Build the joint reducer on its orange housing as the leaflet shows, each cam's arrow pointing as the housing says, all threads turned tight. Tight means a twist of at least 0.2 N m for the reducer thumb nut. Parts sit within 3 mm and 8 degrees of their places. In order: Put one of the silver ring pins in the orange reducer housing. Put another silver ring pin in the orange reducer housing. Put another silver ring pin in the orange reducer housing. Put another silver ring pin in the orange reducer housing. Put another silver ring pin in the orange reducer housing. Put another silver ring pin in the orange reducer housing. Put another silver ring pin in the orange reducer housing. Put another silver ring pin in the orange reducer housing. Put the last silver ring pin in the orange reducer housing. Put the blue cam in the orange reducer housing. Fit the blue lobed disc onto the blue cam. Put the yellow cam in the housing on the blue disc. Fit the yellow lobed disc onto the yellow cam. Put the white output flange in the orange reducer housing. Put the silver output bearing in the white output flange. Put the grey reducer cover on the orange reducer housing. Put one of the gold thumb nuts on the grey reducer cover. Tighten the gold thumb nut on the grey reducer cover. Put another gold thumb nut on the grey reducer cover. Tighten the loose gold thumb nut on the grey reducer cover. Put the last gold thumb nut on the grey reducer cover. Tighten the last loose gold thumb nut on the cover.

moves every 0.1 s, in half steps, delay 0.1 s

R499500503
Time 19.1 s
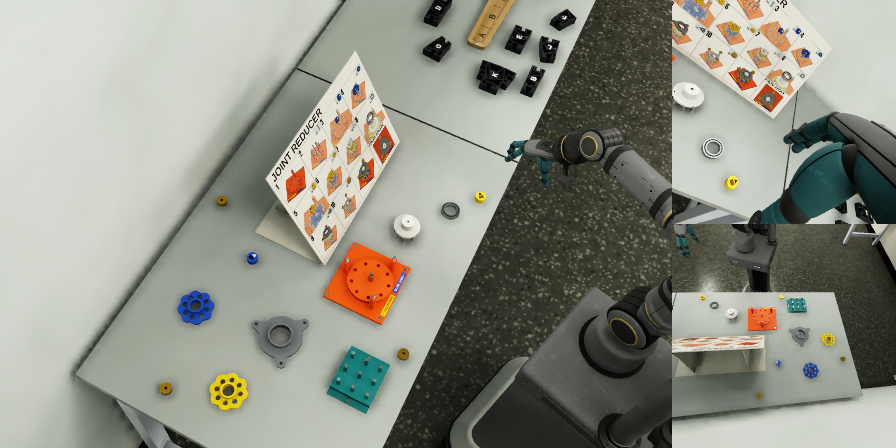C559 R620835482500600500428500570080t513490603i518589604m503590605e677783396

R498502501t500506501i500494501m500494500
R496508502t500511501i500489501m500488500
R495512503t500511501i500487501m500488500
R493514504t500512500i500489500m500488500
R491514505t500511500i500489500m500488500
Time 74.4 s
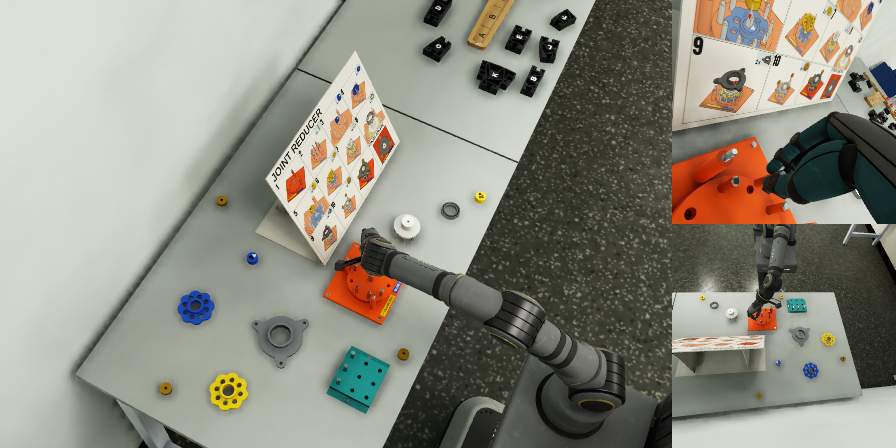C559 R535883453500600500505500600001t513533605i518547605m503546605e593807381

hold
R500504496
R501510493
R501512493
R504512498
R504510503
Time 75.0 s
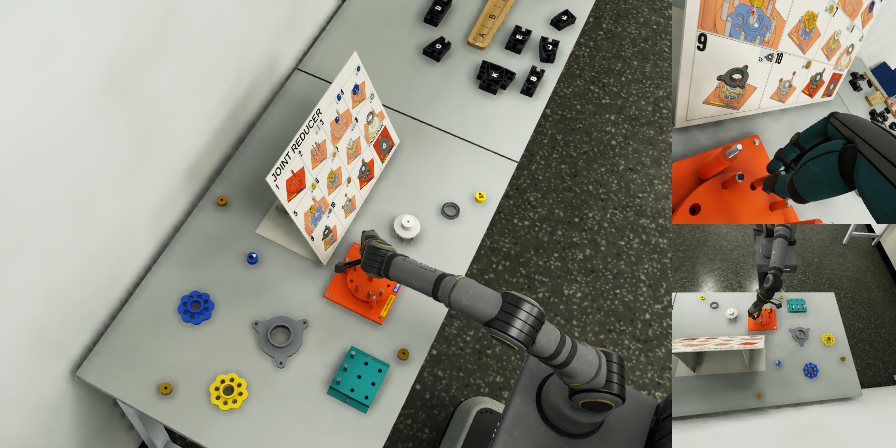C559 R535884452500600500505500600001t513533605i518547605m503546605e593807381

R504510504
R503510505
R503510505
R501512502
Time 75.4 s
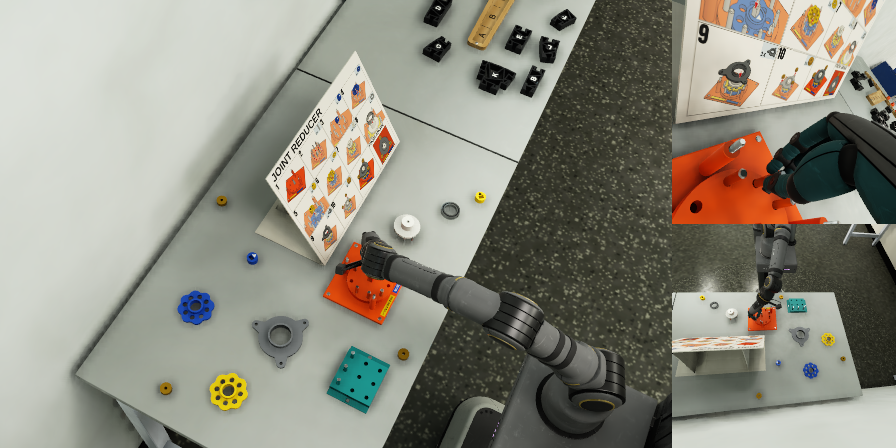C559 R535886453500600500505500600001t513533605i518547605m503546605e593807381

R498512501
R497512499
R497510499
R497508499
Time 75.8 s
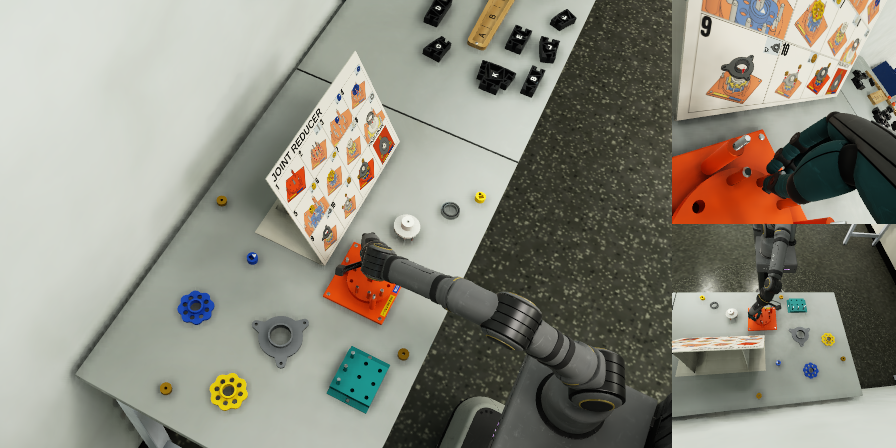C559 R535888453500600500505500600001t513533605i518547605m503546605e592808381

hold
hold
hold
Ri500499500
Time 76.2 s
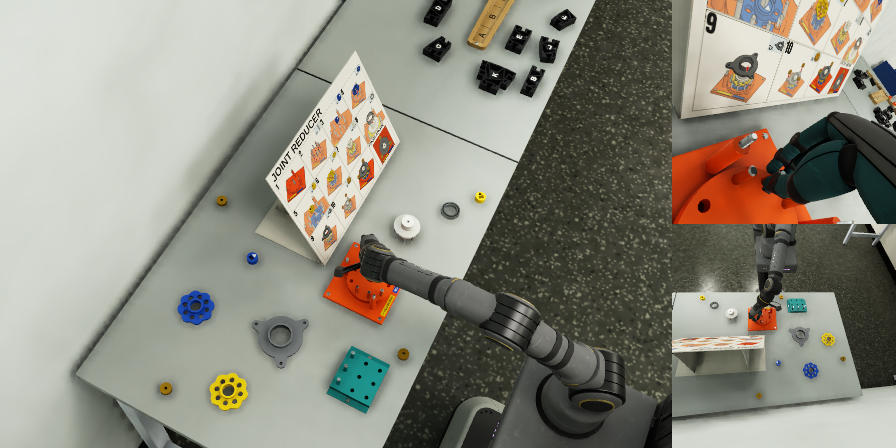C559 R535889453500600500505500600001t513533605i518547605m503546605e592809381

Rt500501500m500499500
Rt500499500i500501500m500501500
Rt500498500i500501500m500502500
Rt500498500i500502500m500503500
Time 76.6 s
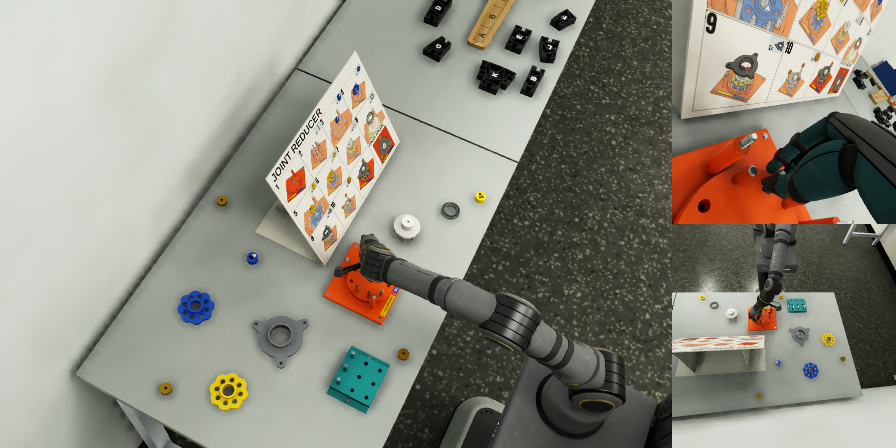C559 R535889453500600500505500600001t513533605i518547606m503546605e592809381

Rt500497500i500503500m500503500
Rt500493500i500506500m500506500
Rt500494500i500504500m500504500
Rt500496500i500502500
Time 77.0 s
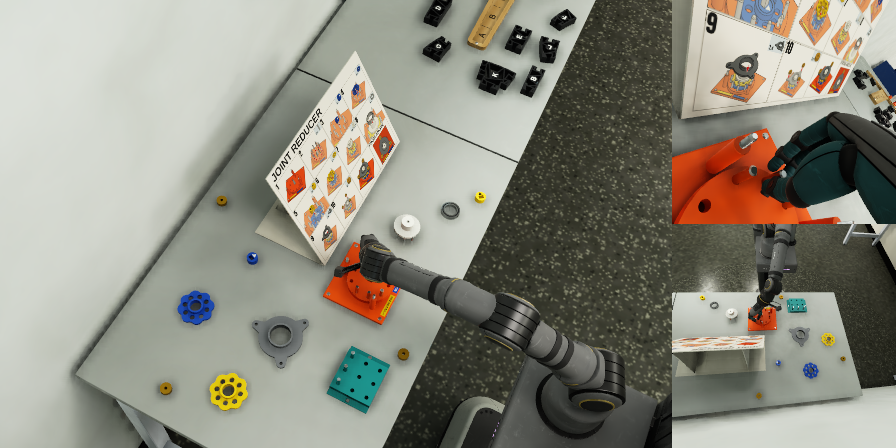C559 R535889453500600500505500600007t513530605i518550605m503549605e592809381

Rt500499499
R501496502
R501484502i499500500
R501470502
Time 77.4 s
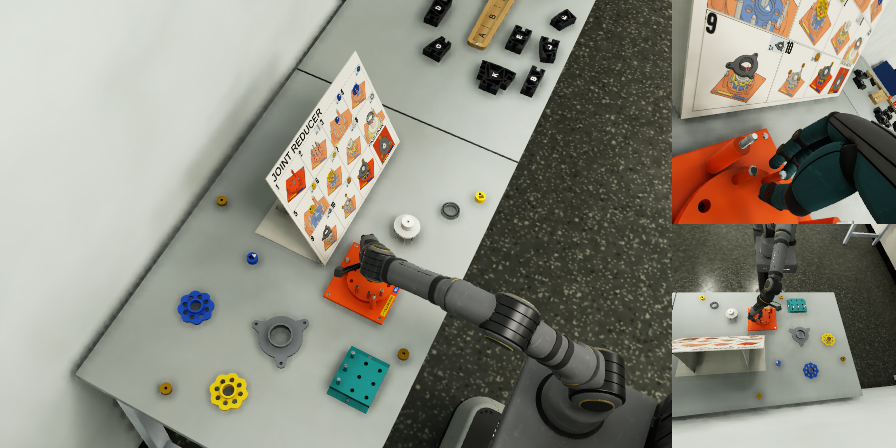C559 R535889453500600500505500600014t513526604i518553605m503553605e592809381

R500450500
R500436496500498500500
R494430467500486500500
R486438433500474500500
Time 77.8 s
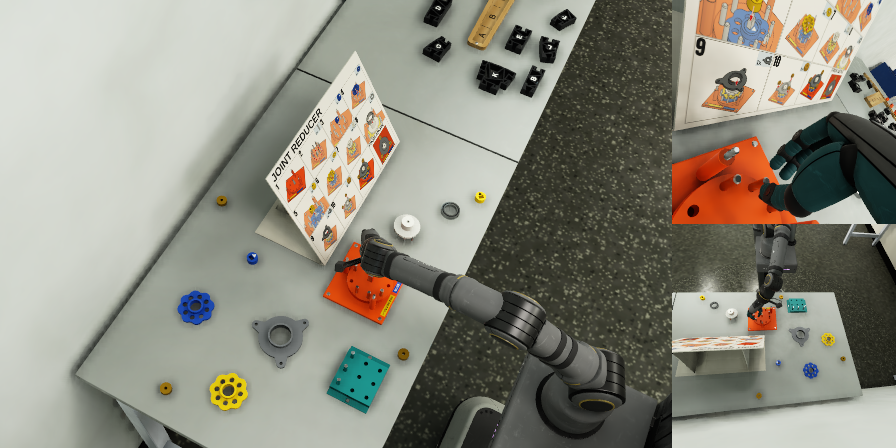C559 R535883453500600500504500600014t513526604i517553605m503553605e593806381

R478456395500460500500
R472476369500450500500
R470490356499446498500
R470498352499444498500
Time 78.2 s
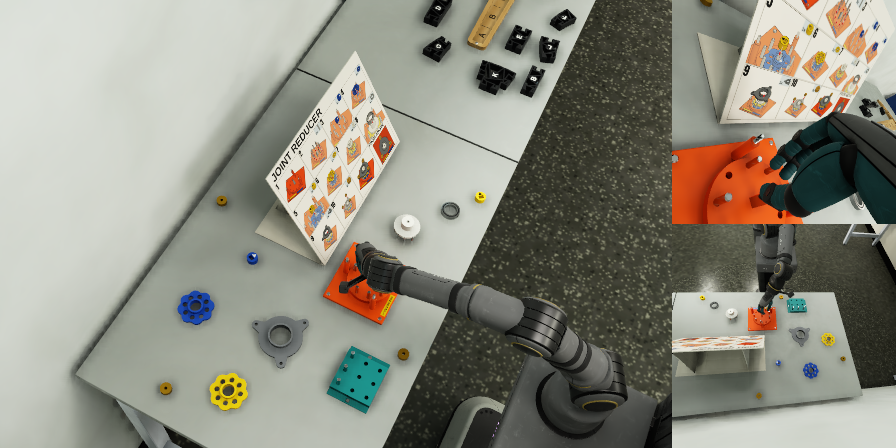C559 R532875439499600500487500599014t513526604i517553605m503553605e600798375

R469500350499442498500
R469500350498442501500
R469500350498442501500
R469500350498442501500
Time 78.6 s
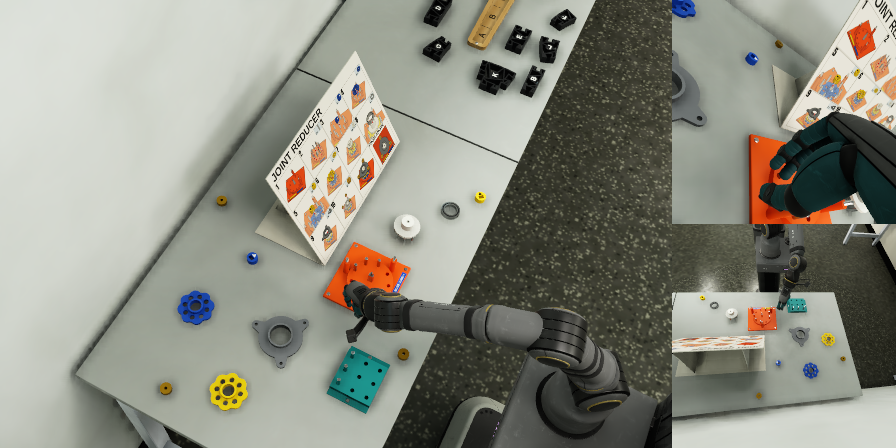C559 R526874413500600500454499589014t513526604i517553605m503553605e606793368

R467500351500442500500
R469506354500444500500
R475526380500454500500
R482548411497466499500
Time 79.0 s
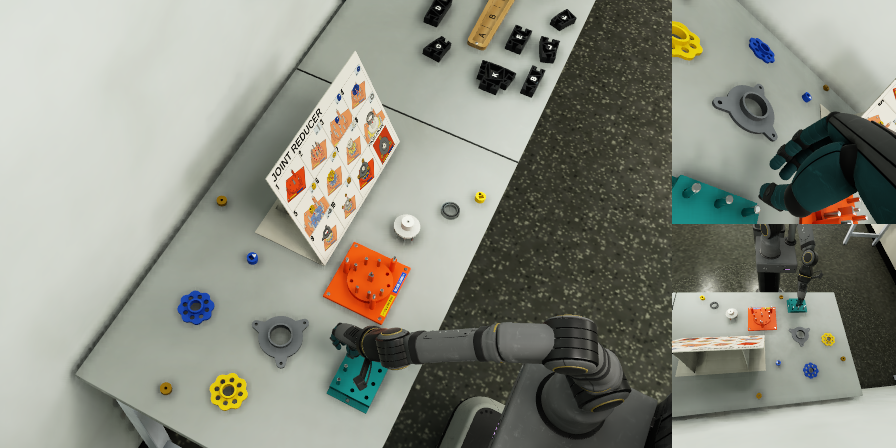C559 R521875390500600501429499570014t513526604i517553605m503553605e610791364

R489566447497480499500
R494572474
R498564492
R502552499
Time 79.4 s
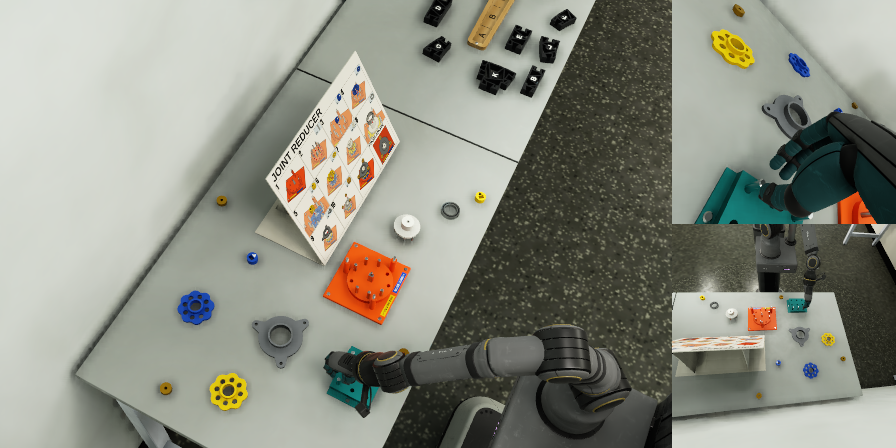C559 R519885380500600500421500561014t513526604i517553605m503553605e607793361

R501532502
hold
hold
hold
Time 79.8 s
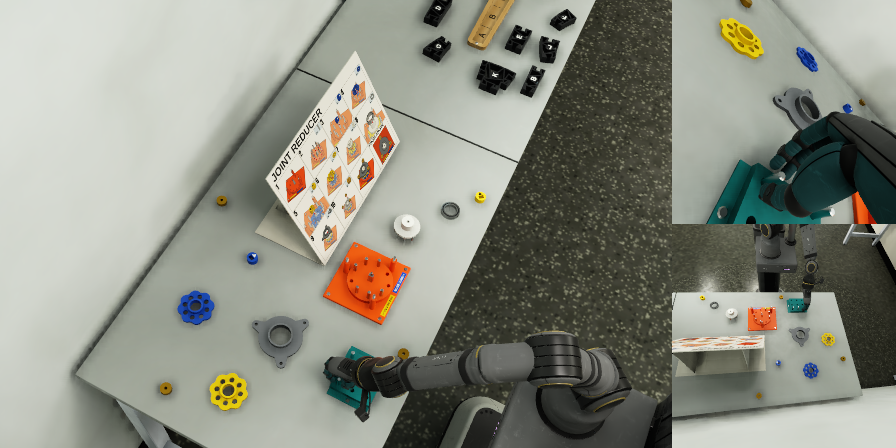C559 R519890380500600500421500561014t513526604i517553605m503553605e604796359

hold
R501498502t500502500i500497500m500497500
Rt500504500i500495500m500495500
Ri500494500m500495500
Rt500504500i500494500m500495500
Rt500504500i500494500m500495500
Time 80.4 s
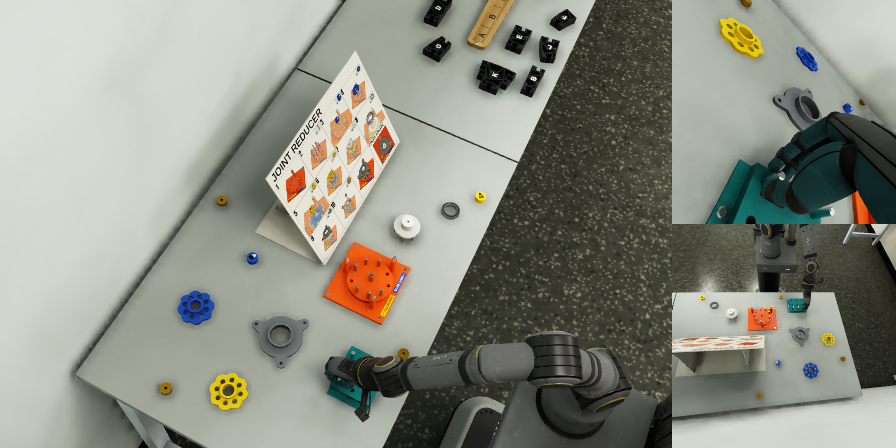C559 R519890380500600500421500561007t513529604i517549606m503549605e604796359

Ri500494500m500494500
Rt500499500i500497499m500499499
Rt500501499
Ri500500499
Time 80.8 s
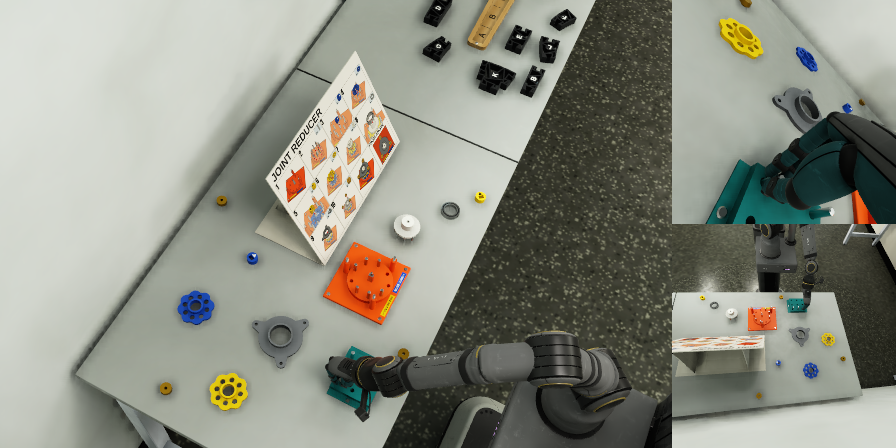C559 R519890380500600500421500561001t513530605i518544606m503545606e604796359

Rt500505499i501500500m500497499
R501496502i500501500
R501484502t500504500
R501468502m501498500
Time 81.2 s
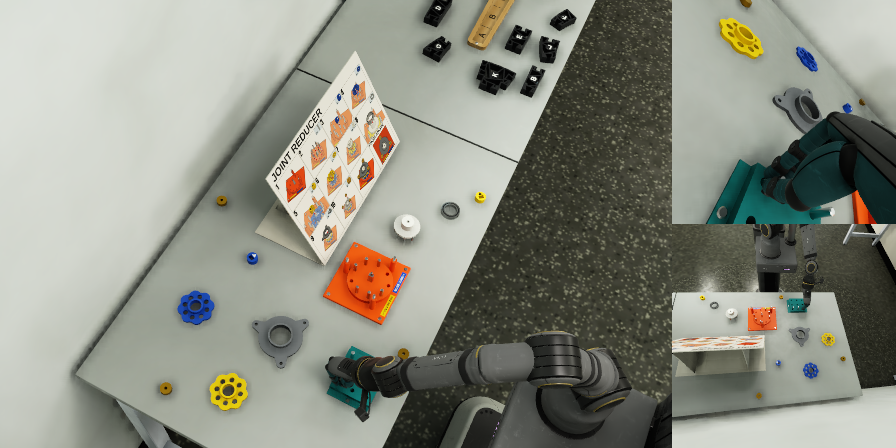C559 R519890380500600500421500561000t513531604i518541605m503545605e604796359

R501442502
R502422504
R505404515500502500500
R514398533500506500500
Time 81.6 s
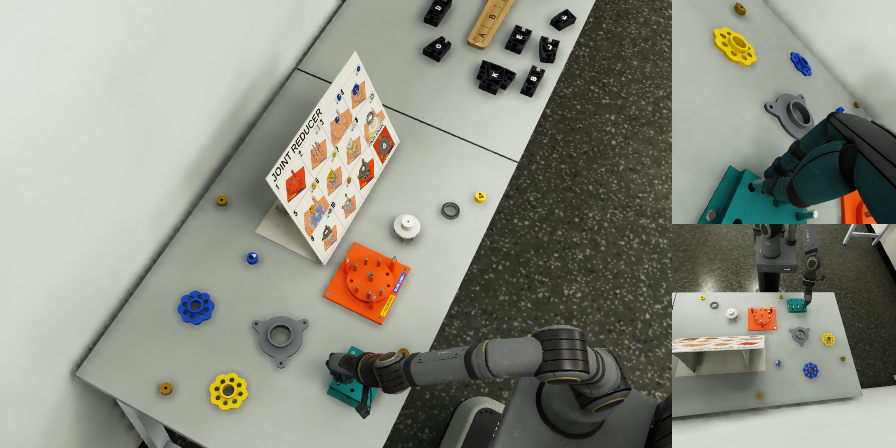C559 R519883380500600500421500561000t512531605i517540605m504545606e607793361

R532420569500514500500
R551448602500522500500
R563476629500528500500
R569490642500530500500
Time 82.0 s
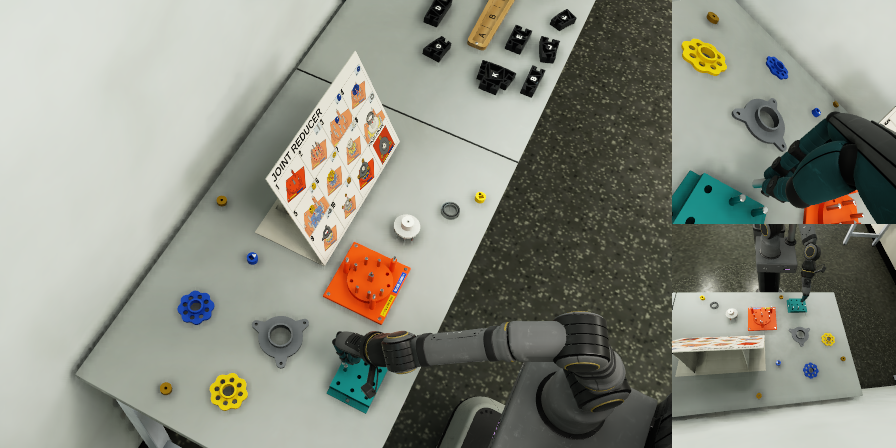C559 R523870388499600500425500566000t512531605i517540605m504545606e615789365

R571498645502530499500
R571500645501530497500
R571500645499532498500
R570502644500532500500
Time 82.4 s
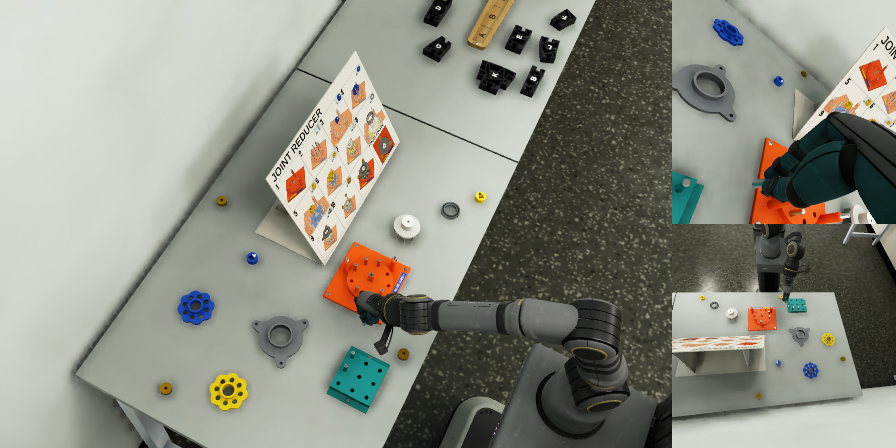C559 R534869410499600500436500577000t512531605i517540605m504545606e620787369

R568512638500530500500
R562528623502526499500
R543550590502518499500
R527568554500512500500
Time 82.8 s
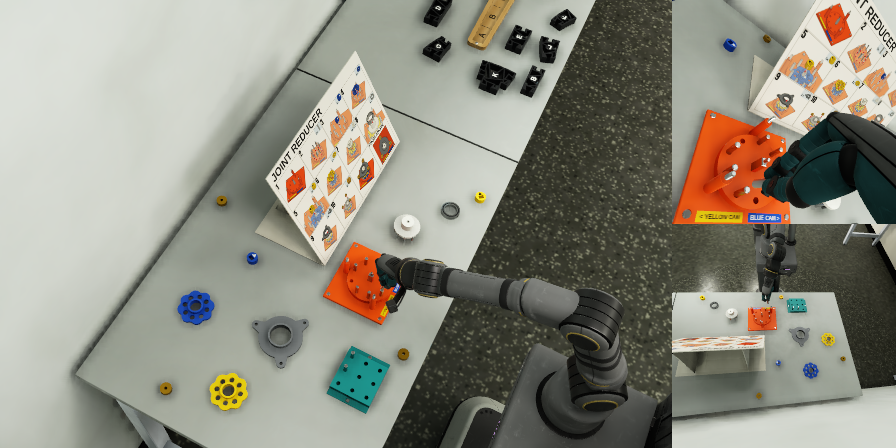C559 R545870432500600500450500586000t512531605i517540605m504545606e619787374

R512570523
R505562509500502500500
R502540504
hold
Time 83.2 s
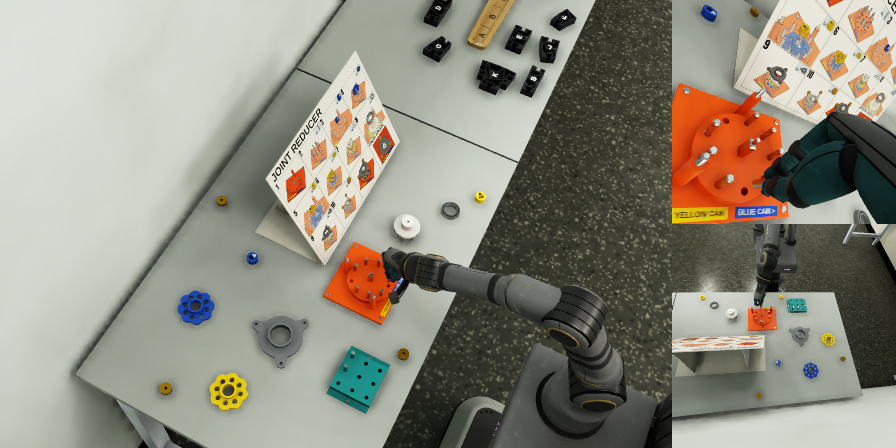C559 R548880439500600500454500589000t512531605i517540605m504545606e613790376

hold
hold
hold
R504502498
R504502496
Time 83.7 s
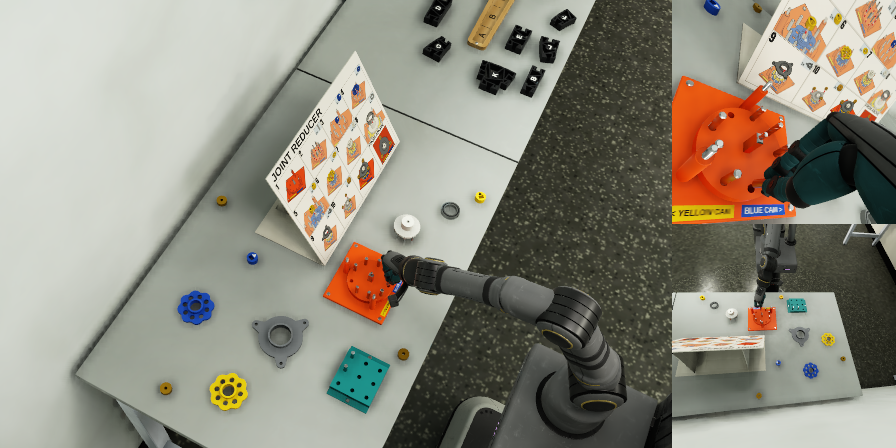C559 R548883439500600500454500589000t512531605i517540605m504545606e612791376

R505506497
R504508500
R502510504
R500510504
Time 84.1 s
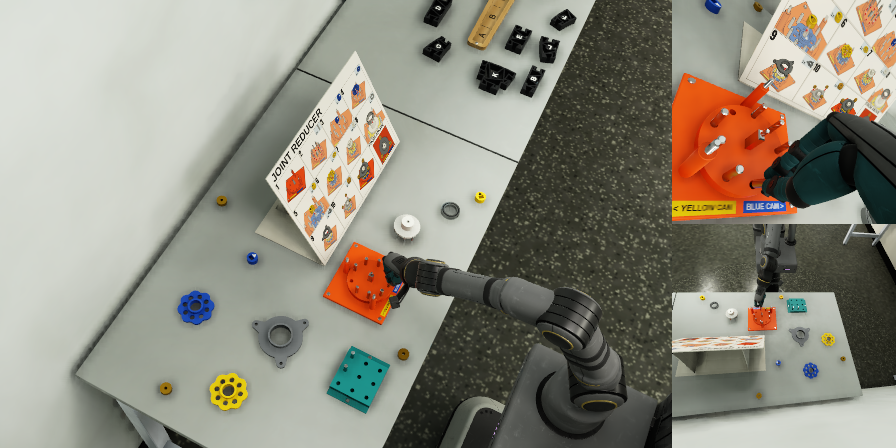C559 R549884438500600500454500589000t512531605i517540605m504545606e612791375

R498510505
R498510505
R497510504
R496512502
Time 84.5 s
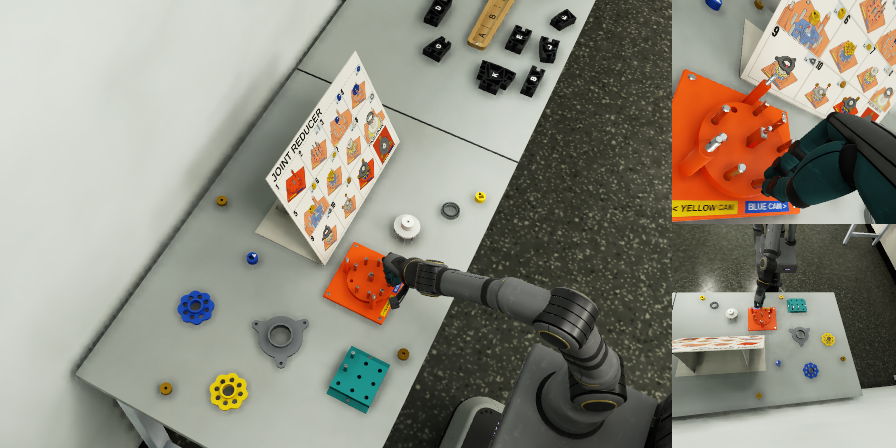C559 R549885439500600500454500589000t512531605i517540605m504545606e610791376

R496512500
R495512498
hold
hold
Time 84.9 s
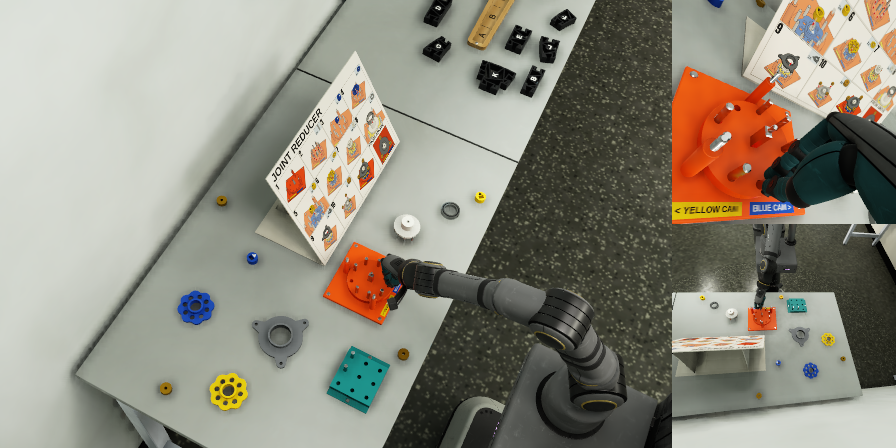C559 R548887439500600500454500589000t512531605i517540605m504545606e609792376

hold
hold
Rt500502499i500501500m500498499
Rt500501500i500501500m500499500
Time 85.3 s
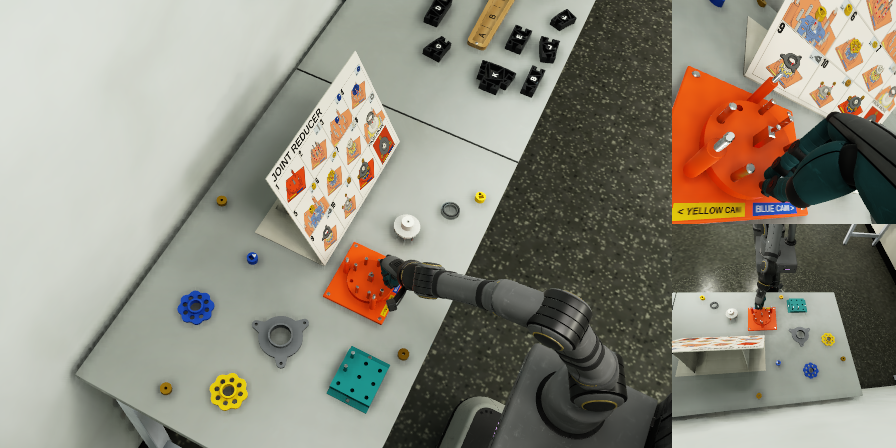C559 R548888439500600500454500589000t512531605i517540605m504545606e608793375

Rt500499500m500501500
Rt500498500i500503501m500502500
Rt500498500i500504502m500503500
Rt500497500i500506502m500503500
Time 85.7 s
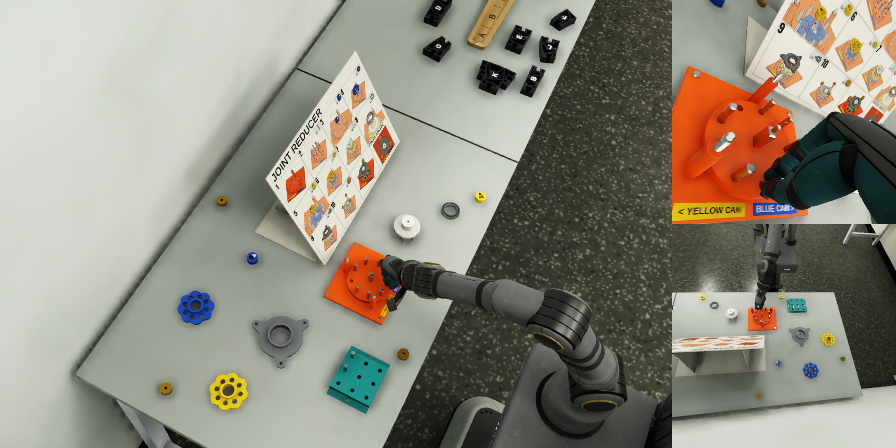C559 R548888439500600500454500589002t512529605i517539604m504547606e608793375

Rt500495500i500515502m500507500
Rt501497499m500505499
Rt501499499i500508500m500503499
Ri501502499
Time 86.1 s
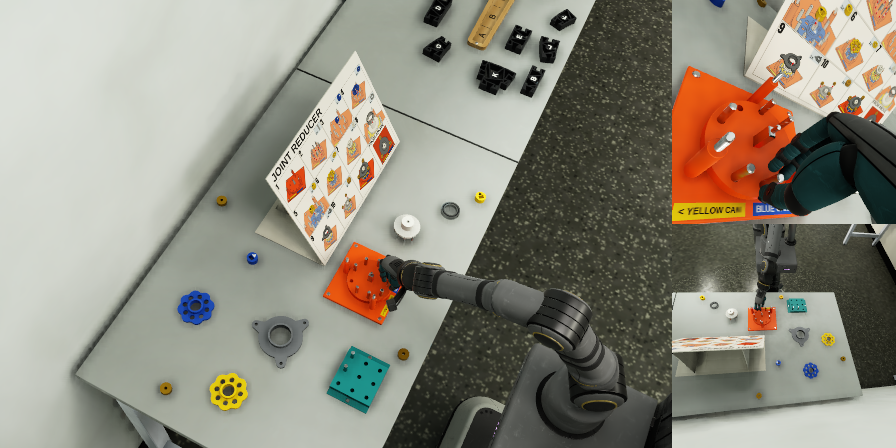C559 R548888439500600500454500589015t512525605i517552607m503553606e608793375

Rt500501500
hold
R501492502
R501478502
R500456500
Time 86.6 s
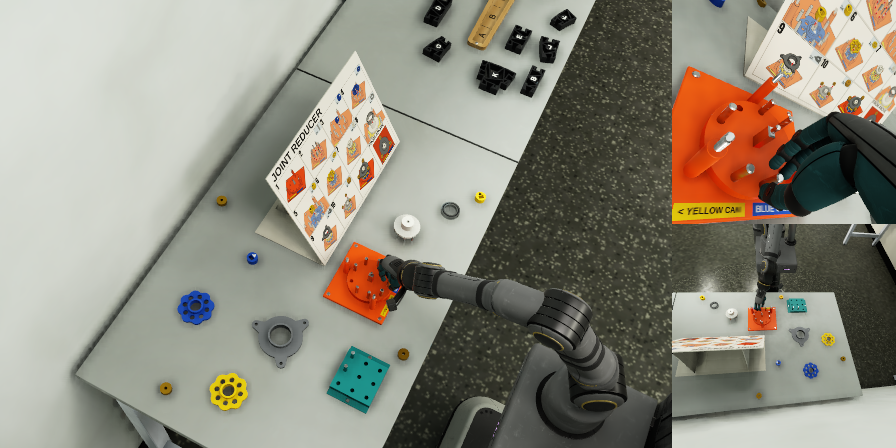C559 R548887439500600500454500589014t513526604i518553606m503553605e608792375

R499436498
R488430477500494500500
R470440441500484500500
R452458401500476500500
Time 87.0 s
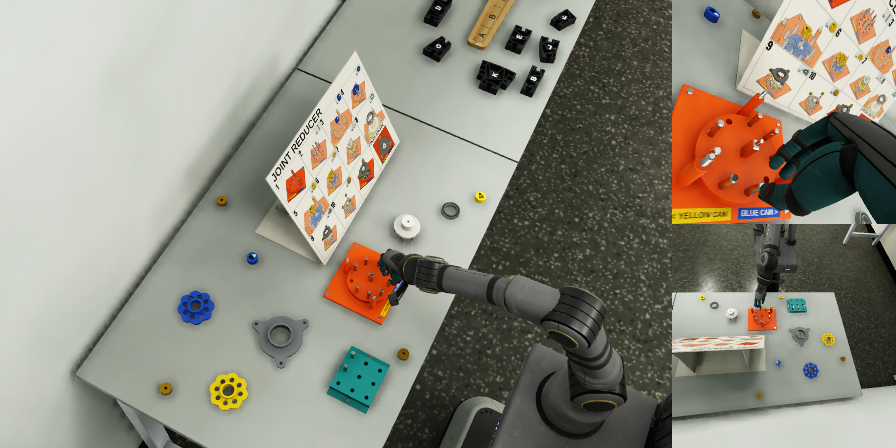C559 R547878437500600500453500588014t513526604i518553606m503553605e614790375

R439478374500468500500
R432490362500466500500
R431498355500464500500
R431500354500464500500
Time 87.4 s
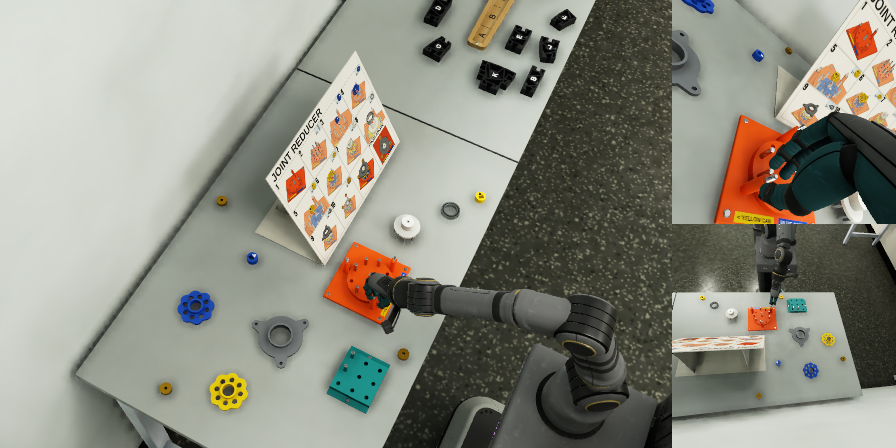C559 R538874418500600500439499579014t513526604i518553606m503553605e617788371

R431500354500464500500
R435512367498468501500
R446534388497472499500
R462556421497480499500
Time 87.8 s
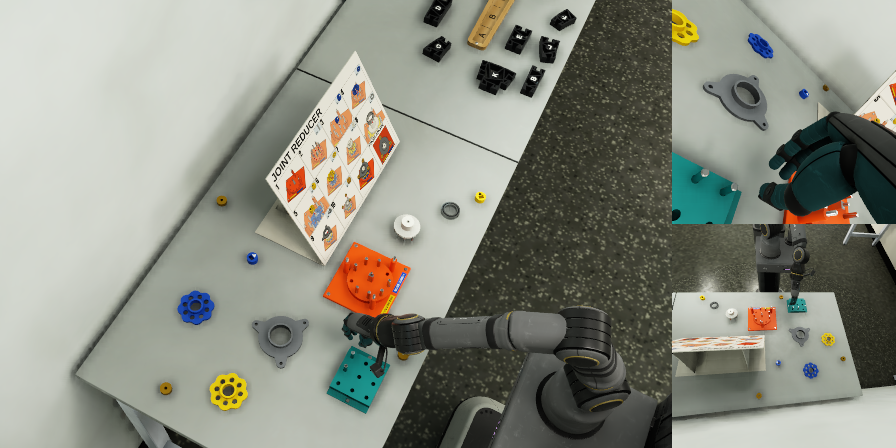C559 R527875396500600501425499567014t513526604i518553606m503553605e615788367

R479572454
R490570480
R497562495
R500544500
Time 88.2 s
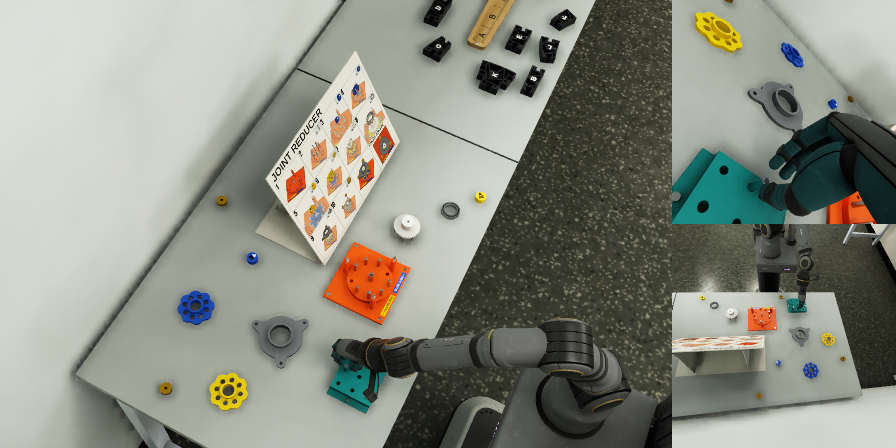C559 R523885388500600500421500561014t513526604i518553606m503553605e609792363

hold
R501510502
hold
hold
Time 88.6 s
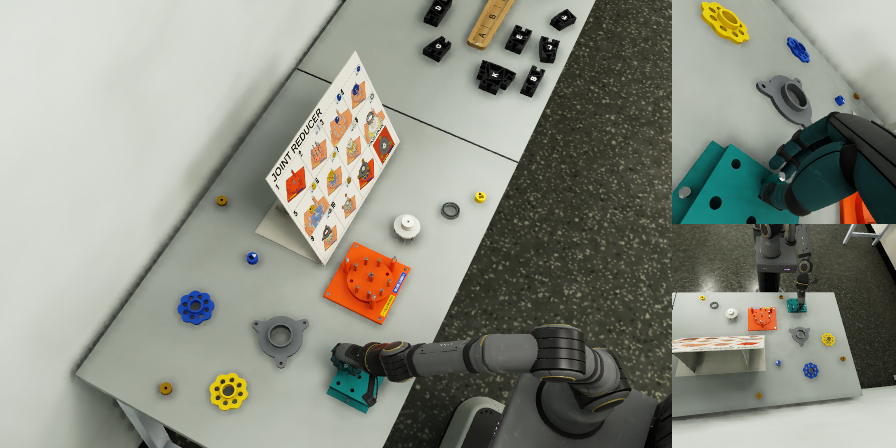C559 R523890388500600500421500561014t513526604i518553606m503553605e606794361

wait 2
Rt500503500i500496500m500497500
Rt500505500i500494500m500495500
Rt500505500i500494500m500495500
Rt500505500i500493500m500494500
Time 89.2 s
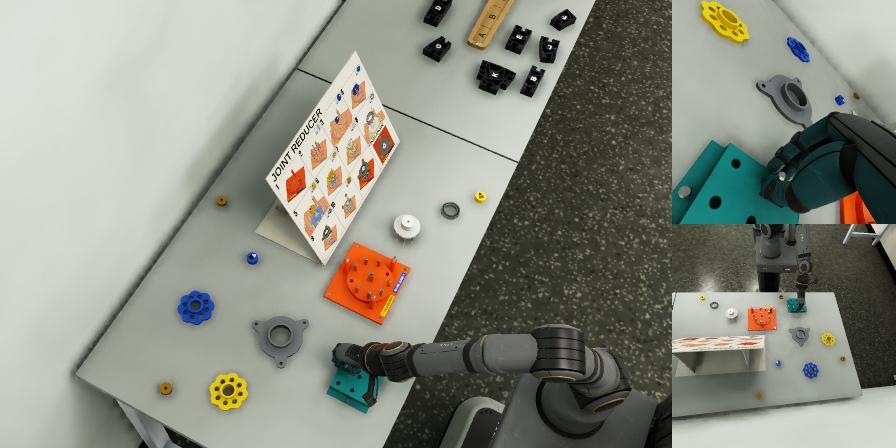C559 R523890388500600500421500561008t513529605i518549606m503550606e606794361

Rt500505500i500494500m500494500
Rt500505500m500494500
Rt500502499m500499499
hold
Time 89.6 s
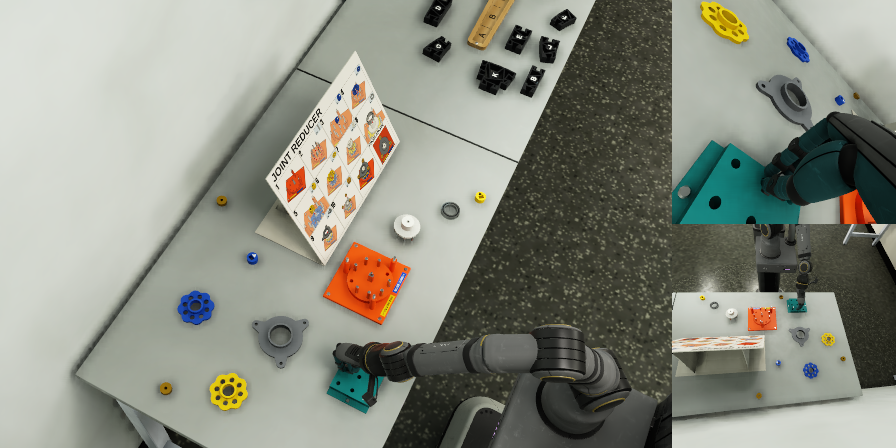C559 R523890388500600500421500561000t513532605i518544606m503545607e606794361

R501500502
hold
R501496502
R501484502
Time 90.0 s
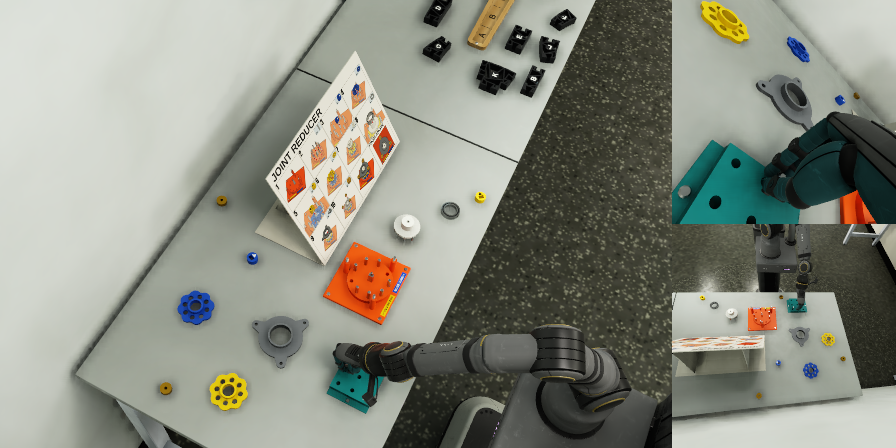C559 R523890388500600500421500561001t513531604i518543606m503546606e606794361

R501466502
R501442502
R500420504
R500404518500496500500
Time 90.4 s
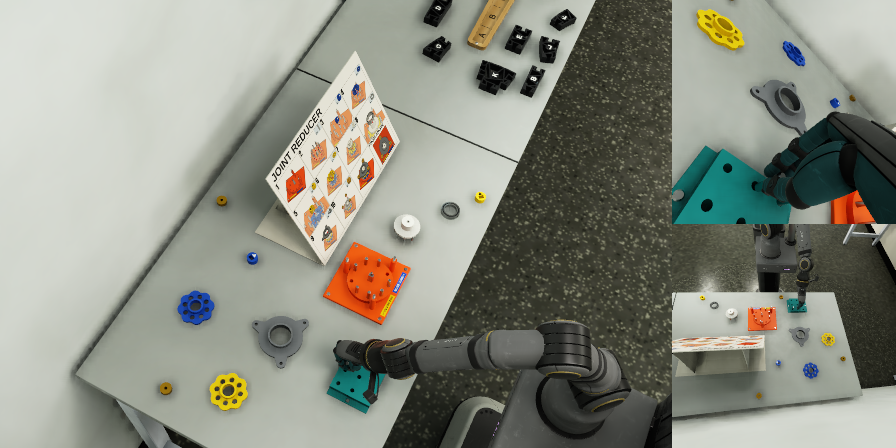C559 R523885388500600500421500561001t513531604i518543606m503546606e608793362

R503398541500492500500
R507420580500484500500
R509450616500478500500
R510478645500474500500
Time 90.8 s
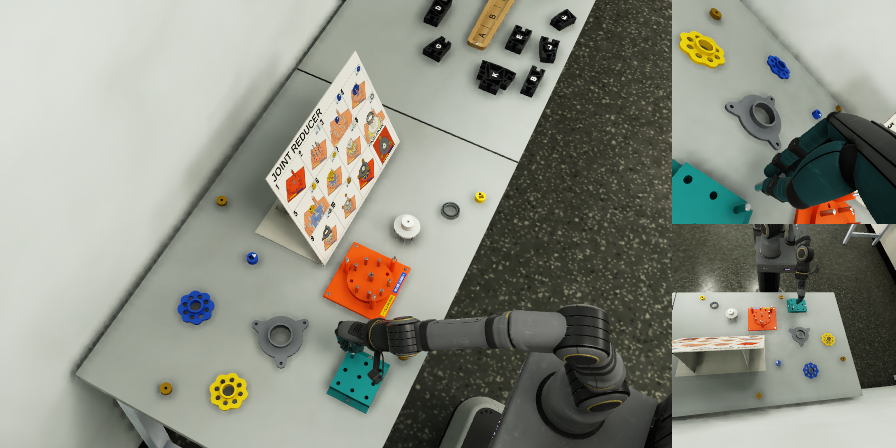C559 R523871393500600500419500559001t513531604i518543606m503546606e615789367

R511492660500472500500
R511496665501470502500
R514500665501470502500
R512510657501470502500
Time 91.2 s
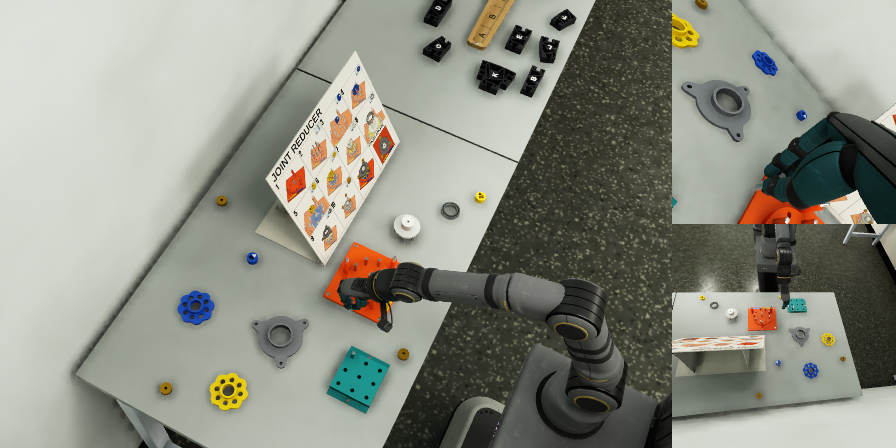C559 R525869419500600500410501544001t513532604i518543606m503546606e615789379

R512524644501474502500
R508548606501480502500
R507566566
R504570530
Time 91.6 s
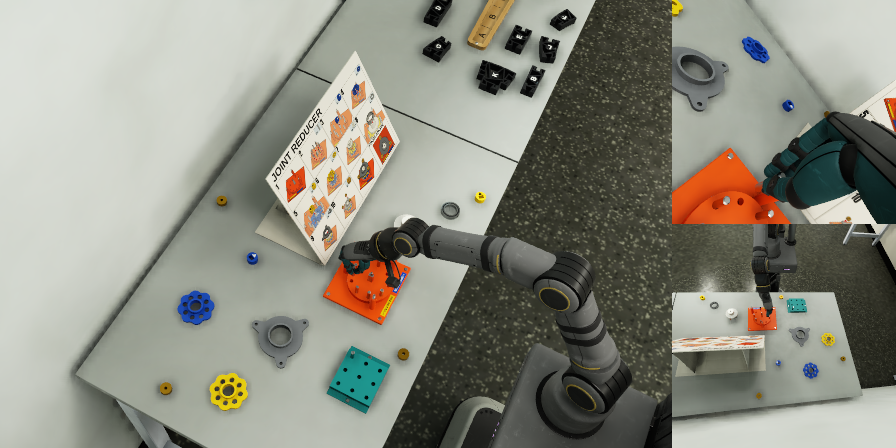C559 R527873440500600500405500532001t513532604i518543606m503546606e614795394

R502562513500498500500
R502540504
R501522502
hold
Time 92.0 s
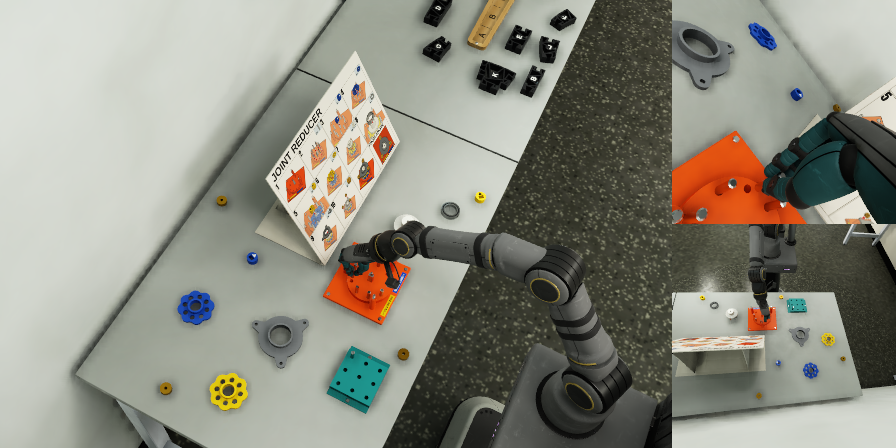C559 R527882442500600500405500531001t513532604i518543606m503546606e612799400

hold
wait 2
R502504495
R503508492
R501512493
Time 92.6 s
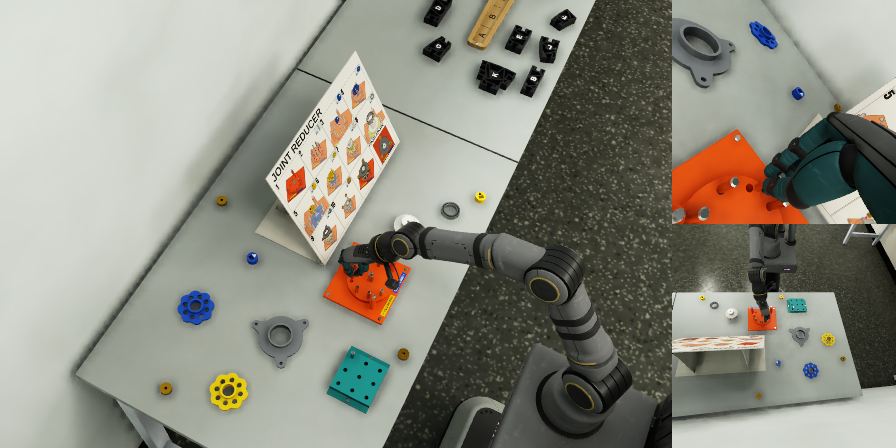C559 R527883442500600500405500531001t513532604i518543606m503546606e612800400

R499510498
R496510502
R497510504
R498510505
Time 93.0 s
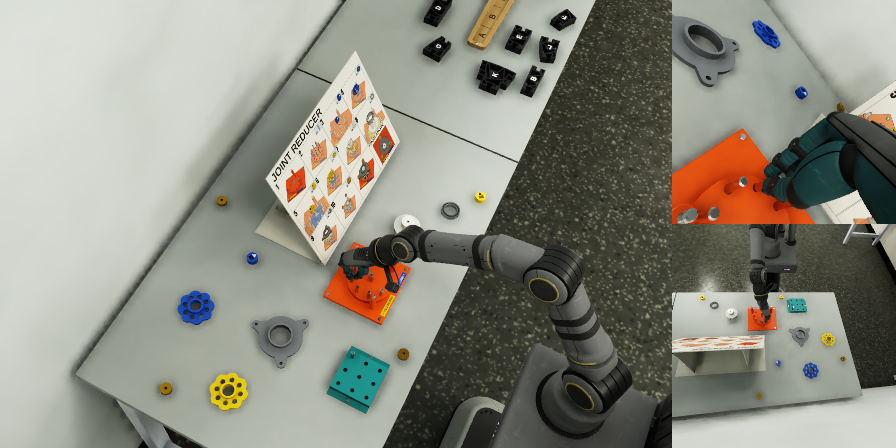C559 R527885441500600500405500530001t513532604i518543606m503546606e612800400

R498510505
R500510504
R501512502
R504512498
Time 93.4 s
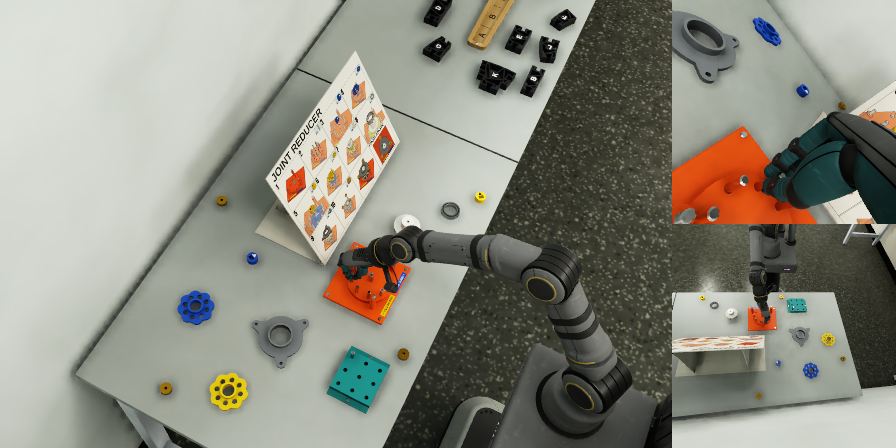C559 R527887442500600500405500531001t513532604i518543606m503546606e611801401

R504512498
hold
hold
hold
